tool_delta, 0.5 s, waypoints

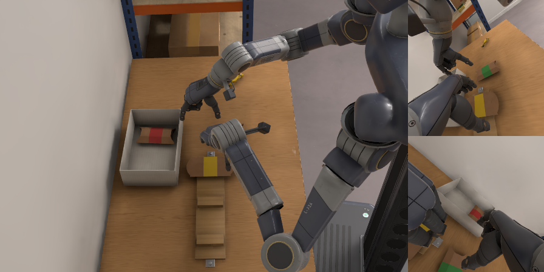R -72 1136 1043, 0 100 0, -100 0 -4, 63, tips 15 -6 124, 15 100 125, 6 44 74, -10 40 66, -22 39 59. L -8 1147 908, 0 100 -1, 28 -1 -96, 84, tips 15 3 124, 21 -96 126, 4 -96 125, -12 -97 122, -28 -97 106. Base. Camera 1993, -4 76 65, 100 5 0

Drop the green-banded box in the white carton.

R489422535500500494509t500494499i500506500m500500500r500500499l500500500 L500500500500500500501t500501500i500499500m500500500r500499500l500500500 B500500500
